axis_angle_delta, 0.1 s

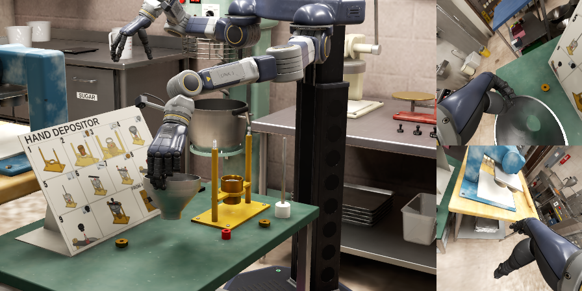R 483 -238 1125, 0 0 -100, 100 0 0, 96, tips 15 -12 123, 21 106 124, 4 106 125, -13 107 122, -28 104 102. L 692 514 936, 0 -1 -100, -71 -70 0, 0, tips 15 -41 124, 24 -52 125, 6 -53 125, -10 -41 58, -21 -40 53. Base. Camera 1233 1873 1419, -44 -86 -26, -89 45 0

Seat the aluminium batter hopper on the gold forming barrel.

right position: 0.0 0.0 0.0; thumb: 0.0 0.0 0.0
left position: -0.5 -0.4 4.7; rotation: -0.37 0.24 0.90 1.2; gripper: 0.0; thumb: 0.8 -4.4 -3.1; index: -0.6 2.3 -1.2; middle: -0.2 2.2 -1.5; ring: -0.1 0.0 -0.1; little: 0.0 -0.1 -0.1
base: 0.0 0.0 0.0
